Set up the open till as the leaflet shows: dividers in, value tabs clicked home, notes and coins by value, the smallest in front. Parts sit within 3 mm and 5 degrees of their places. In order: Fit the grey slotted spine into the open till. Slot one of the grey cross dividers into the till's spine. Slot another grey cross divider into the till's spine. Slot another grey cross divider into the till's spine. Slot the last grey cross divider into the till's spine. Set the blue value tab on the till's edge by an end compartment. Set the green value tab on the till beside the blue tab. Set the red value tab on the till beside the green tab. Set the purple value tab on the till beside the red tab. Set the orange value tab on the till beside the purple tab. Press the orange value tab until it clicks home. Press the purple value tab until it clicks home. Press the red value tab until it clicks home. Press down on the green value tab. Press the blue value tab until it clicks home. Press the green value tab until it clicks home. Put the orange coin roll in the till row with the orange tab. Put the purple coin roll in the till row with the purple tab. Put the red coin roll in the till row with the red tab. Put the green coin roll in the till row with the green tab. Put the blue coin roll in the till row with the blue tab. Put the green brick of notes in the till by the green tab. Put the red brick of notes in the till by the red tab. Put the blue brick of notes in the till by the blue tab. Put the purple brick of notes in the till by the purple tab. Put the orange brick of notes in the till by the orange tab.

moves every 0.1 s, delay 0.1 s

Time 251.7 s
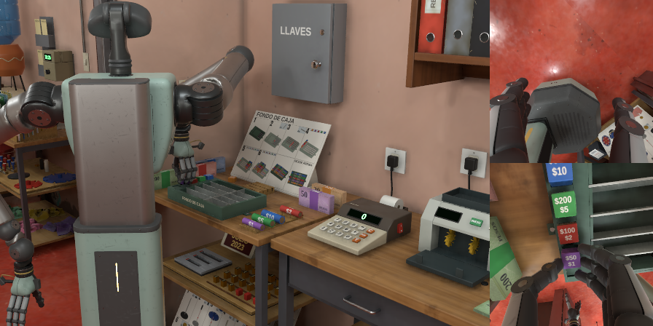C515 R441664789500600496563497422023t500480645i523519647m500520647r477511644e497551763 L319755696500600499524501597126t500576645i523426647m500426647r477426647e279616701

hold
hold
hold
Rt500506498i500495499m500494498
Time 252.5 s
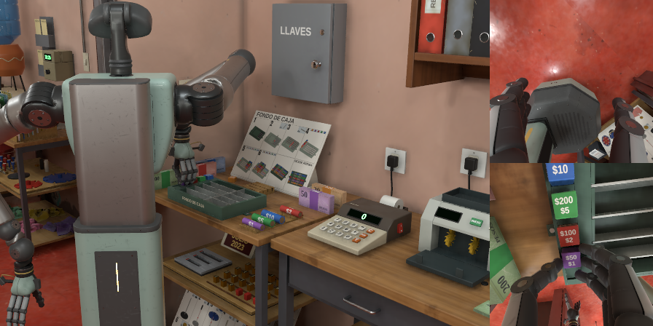C515 R442665789500600495563496422026t500478645i523521647m500522647r477512644e498554763 L319755696500600499524501597126t500576645i523426647m500426647r477426647e279616701

Rt500499500r500502500
Rt500495500i500504500m500504500r500506501
Ri500505499m500504499r500509501
Rm500502500r500509502
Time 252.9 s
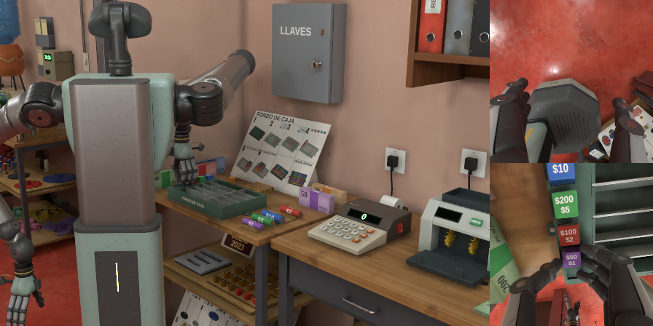C515 R441665789500600495563496422029t500477645i523522647m500523647r477514644e498554763 L319755696500600499524501597126t500576645i523426647m500426647r477426647e279616701

Ri500501500r500507502
Rm500499500
Rr500503501
Rr500502500
hold
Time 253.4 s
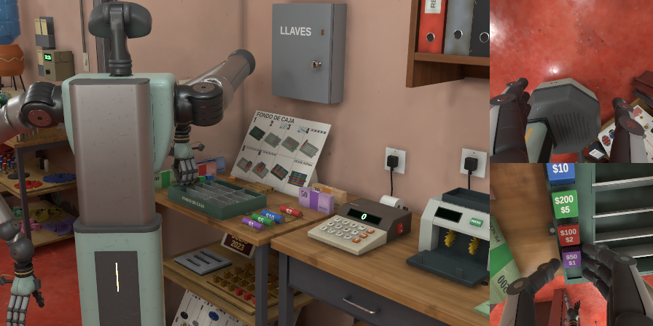C515 R441665789500600495563496422034t500473645i523525647m500525647r477524647e498554763 L319755696500600499524501597126t500576645i523426647m500426647r477426647e279616701

hold
R502491500500501500500t500499500i500501500m500501500r500502500
R505482503500502500500
R515480513500505500500
R525483525501509500500t500499500
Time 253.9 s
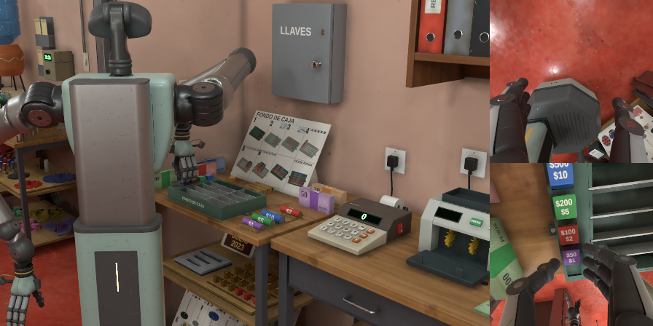C515 R442662790500600495562496422035t500473645i523526647m500526647r477526647e499552762 L319755696500600499524501597126t500576645i523426647m500426647r477426647e279616701

R534488535501518500500
R538493539501525500500
R539497541501527500500
R540498541502526499500
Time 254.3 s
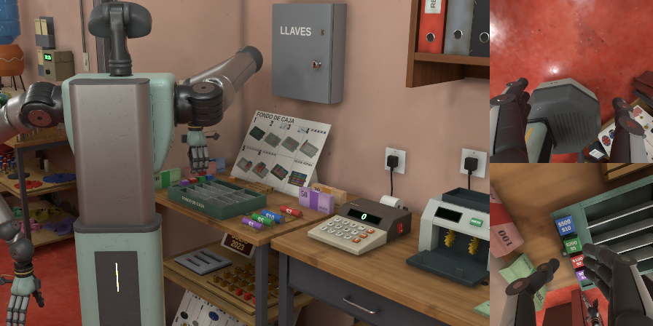C515 R456656804499600496540497408036t500472645i523526647m500526647r477527647e505552760 L319755696500600499524501597126t500576645i523426647m500426647r477426647e279616701

R539501540502526499500
R539504540502527499500
R538508539502527499500
R534513536502525499500
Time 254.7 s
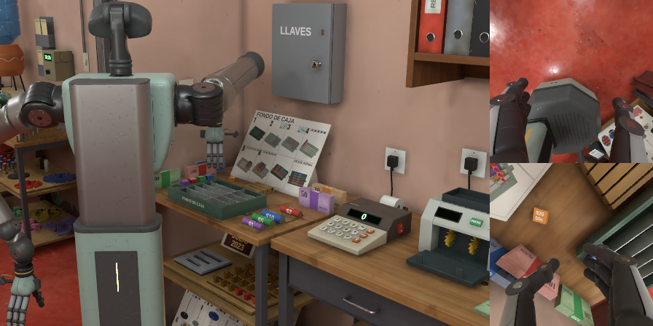C515 R471657820498600498506498400036t500472645i523526647m500526647r477527647e505557761 L319755696500600499524501597126t500576645i523426647m500426647r477426647e279616701

R527521528501519499500
R518525519501512499500
R510522510501507499500
R504514502
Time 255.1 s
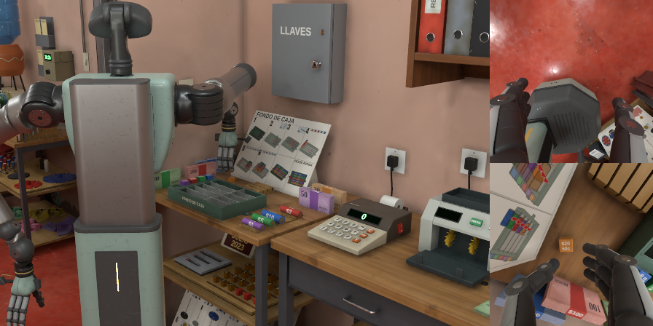C515 R485666835499600499471499404036t500472645i523526647m500526647r477527647e498567766 L319755696500600499524501597126t500576645i523426647m500426647r477426647e279616701

R501506499501501500500
hold
hold
hold
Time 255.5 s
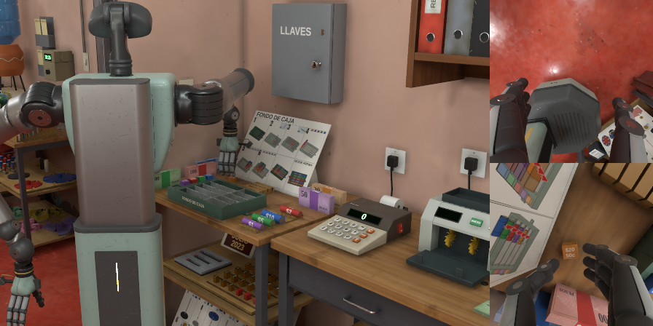C515 R486670836500600500468500405036t500472645i523526647m500526647r477527647e497570766 L319754696500600499524501597126t500576645i523426647m500426647r477426647e279616701

hold
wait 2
R501506499500499500500
R500513499500498500500
R500515499
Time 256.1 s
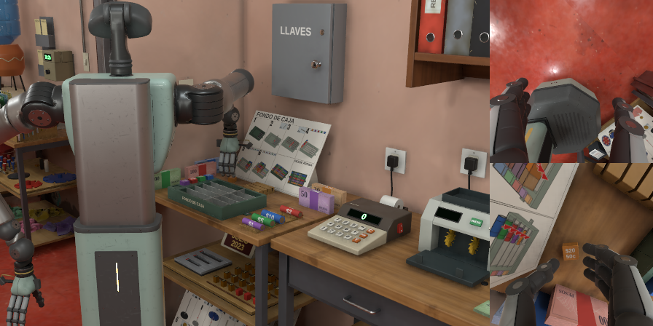C515 R486672836500600500469500405036t500472645i523526647m500526647r477527647e497571766 L319755696500600499524501597126t500576645i523426647m500426647r477426647e279616701

R500512499e495514502
Re497511501
R501501498
hold
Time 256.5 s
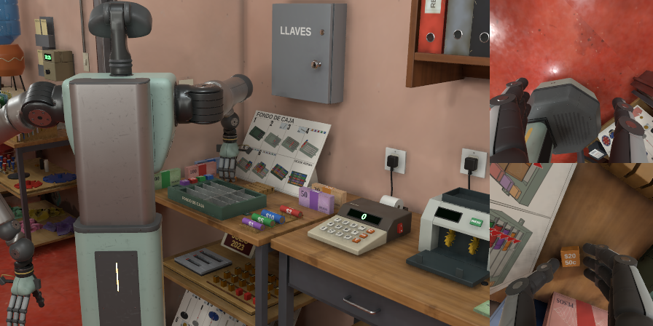C515 R486676836500600500470500405036t500472645i523526647m500526647r477527647e496576767 L319755696500600499524501597126t500576645i523426647m500426647r477426647e279616701

hold
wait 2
Rt500504500i500496500m500496500r500496500
R500499500t500505500i500495500m500494500r500495500
Rt500505500i500495500r500495500
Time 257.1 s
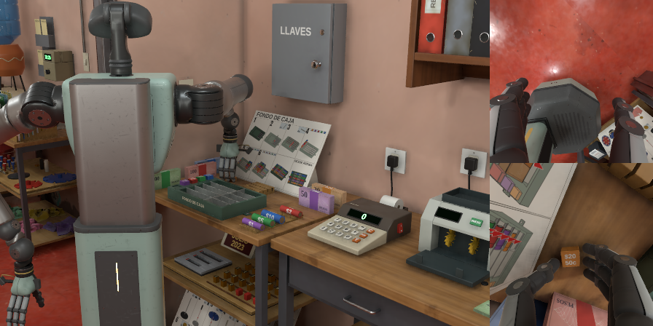C515 R486676836500600500470500405035t500472645i523526647m500525647r477526647e496576767 L319755696500600499524501597126t500576645i523426647m500426647r477426647e279616701

Rt500505500i500495500m500494500r500495500
Rt500505500i500495500m500495500r500495500
Rt500501500i500499500m500499500r500499500
Rt500511496i500495498m500494497r500496498
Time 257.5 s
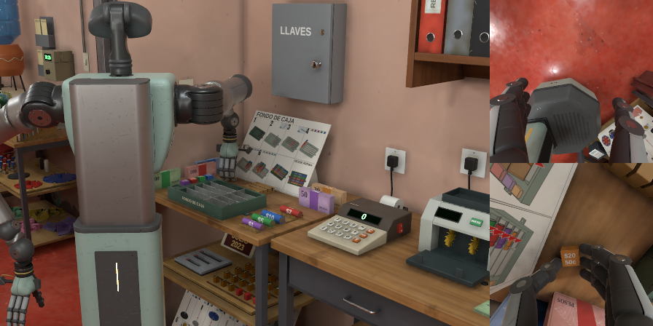C515 R486676837500600500470500405025t500477645i523520647m500520647r477520647e495576767 L319755696500600499524501597126t500576645i523426647m500426647r477426647e279616701

R501497498t500520492i500491497m500489496r500492497
R500487497500498500500t500522490i500489496m500488495r500491496
R498474495500495500500t500520491i500488496m500486495r500493498
R490462486500491500500t500518493m500484495
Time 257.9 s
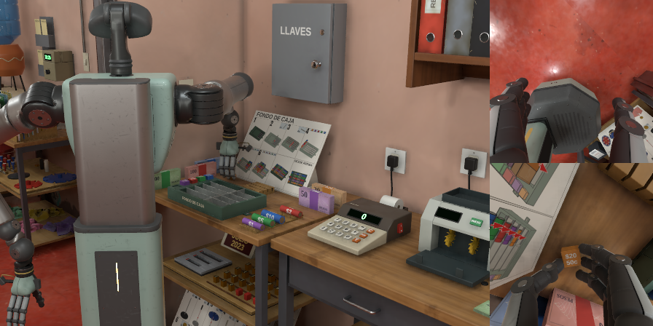C515 R485672836500600500472500404022t500481644i523520647m500521647r477512643e496574767 L319755696500600499524501597126t500576645i523426647m500426647r477426647e279616701

R480456476499487500500t500517494
R470462466498481500500t500516494
R462473458498477500500m500484495
R458484454498476500500t500515494i500488496r500501500
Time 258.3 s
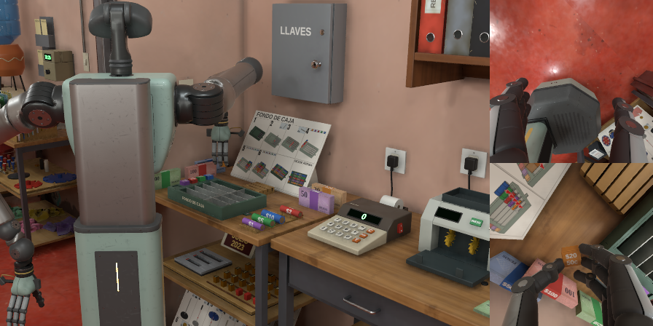C515 R477657827500600499491499400022t500481644i523520647m500521647r477509643e504561763 L319754696500600499524501597126t500576645i523426647m500426647r477426647e279616701

R457491453498478500500i500489496m500485495e501485496
R457497453498479500500t500514495r500501501
R456500453498479501500i500489497r500501501
R456503453498479500500
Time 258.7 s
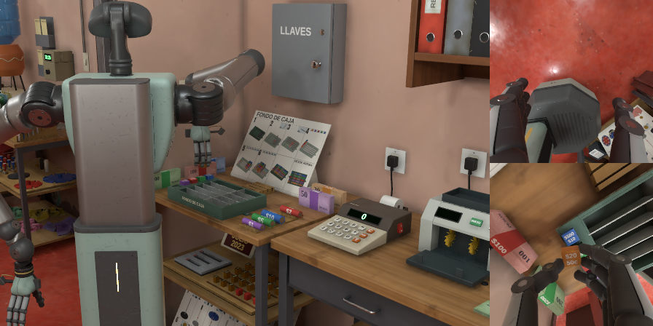C515 R458652807501600498525498403022t500481644i523520647m500521647r477510643e506554760 L319754696500600499524501597126t500576645i523426647m500426647r477426647e279616701

R458506454498480500500
R462512459499484500500t500513495i500490497m500486496
R469516466499490501500r500501500
R482517479499495501500e484509507
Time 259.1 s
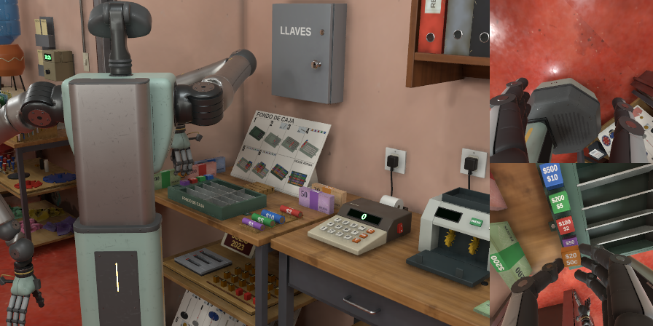C515 R439656788503600497552496415022t500481644i523520647m500521647r477511644e499554763 L319755696500600499524501597126t500576645i523426647m500426647r477426647e279616701

R494514492500498500500t500512496
R500508497
R501502499500500501500
hold
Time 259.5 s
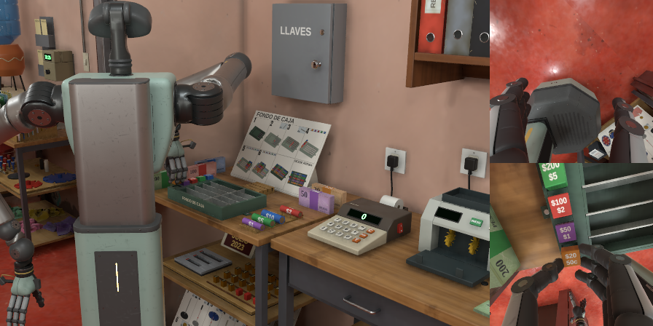C515 R434662783503600497556496417022t500480644i523520647m500521647r477512644e495557765 L319755696500600499524501597126t500576645i523426647m500426647r477426647e279616701

hold
Ri500491497m500487496
Rt500512496
hold
Rr500501500
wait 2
R501503499499497502500
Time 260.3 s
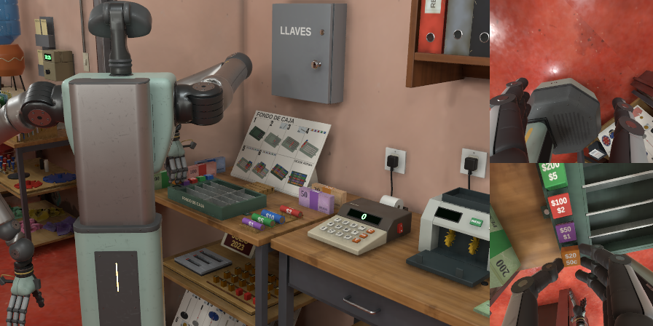C515 R434662783502600496556496417023t500480645i523519647m500521647r477512644e495557765 L319755696500600499524501597126t500576645i523426647m500426647r477426647e279616701

R501507498498495504500
R502508498498496503500
R502506499
R501503499
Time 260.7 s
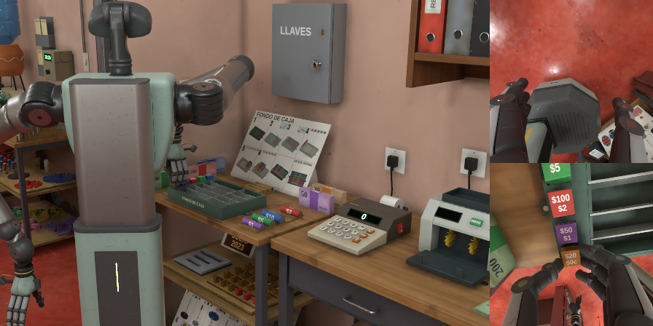C515 R434665783499600494561496421023t500480645i523519647m500521647r477513644e497559765 L319755696500600499524501597126t500576645i523426647m500426647r477426647e279616701

hold
hold
hold
Rt500506498i500495499m500493498
Rt500501500i500500501m500499500
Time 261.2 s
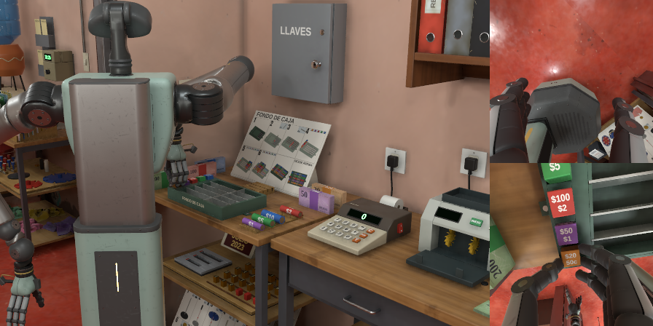C515 R434665783499600494561496421023t500480645i523519647m500521647r477513644e497560765 L319755696500600499524501597126t500576645i523426647m500426647r477426647e279616701

Rt500499500i500501500m500501500r500501500
hold
Rt500499499i500501499m500501499r500502500
Rr500502500
